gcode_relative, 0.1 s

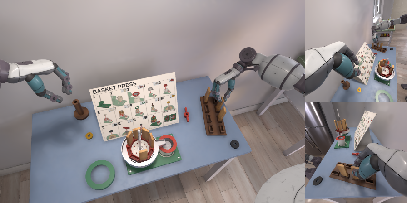R 614 -422 116, -50 27 -82, 47 88 0, 5, tips 22 44 153, 30 69 154, 6 69 155. L 737 293 463, -26 -24 -94, -50 86 -8, 16, tips 22 -40 153, 30 -76 155, 6 -76 154. Base. Camera 248 231 1018, 48 -28 -83, -48 -88 3

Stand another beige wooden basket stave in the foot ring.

T1 G91 G1 X-0.6 Y0.3 Z9.9 A0.0 B0.0 C0.0 S0.0
T2 G91 G1 X0.0 Y0.0 Z0.0 A0.0 B0.0 C0.0 S16.7
